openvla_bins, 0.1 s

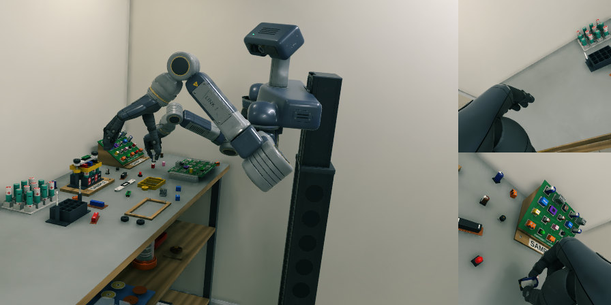R -315 16 2054, 1 91 42, -83 -22 50, 4, tips 15 33 124, 16 59 125, 7 44 64, -10 41 57, -21 41 52. L -234 -15 1209, -8 96 26, 100 9 -2, 96, tips 15 12 123, 21 -106 124, 4 -106 125, -13 -107 122, -28 -104 102. Base. Camera 650, 9 -96 -26

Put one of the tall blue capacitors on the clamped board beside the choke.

145 126 141 126 144 133 0 128 128 128 128 128 128 128 128 128 128 128 128 128 128 128 128 128 128 128 128 128 255 128 128 128 128 128 128 128 128 128 128 128 128 128 128 128 128 128 128
